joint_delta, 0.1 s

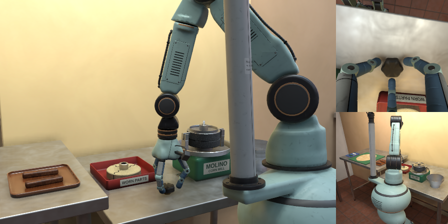R joints -39 27 134 -22 13 -9, 243 218 829, -1 0 -100, 36 93 -1, 55, tips 0 -35 146, 31 18 147, -31 18 146. Torso joints 275. Base. Camera -623 664 1232, 87 -45 -18, -46 -89 1

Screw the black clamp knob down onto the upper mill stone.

R501510499482490518474t500511500i489494500m510494500 B500500500
